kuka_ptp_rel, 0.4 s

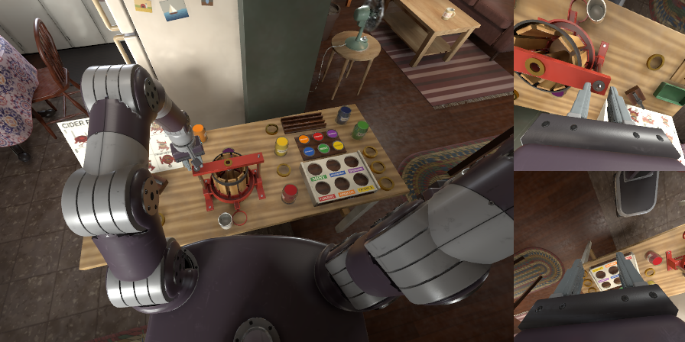R joints 59 1 28 118 1 33 -60, 210 -435 379, 0 1 -100, 0 100 1, 60. L joints 5 28 34 91 0 26 16, 446 220 261, 1 0 -100, -35 94 0, 32. Torso joints 908. Base. Camera 10 -1 967, 50 0 -87, -1 -100 0

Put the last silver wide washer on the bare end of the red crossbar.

R: PTP_REL {A1 -0.23, A2 -0.03, A3 -0.01, A4 0.02, A5 -0.08, A6 0.02, A7 0.30}
L: PTP_REL {A1 8.87, A2 -5.37, A3 0.68, A4 4.98, A5 -0.16, A6 -0.01, A7 -2.73}
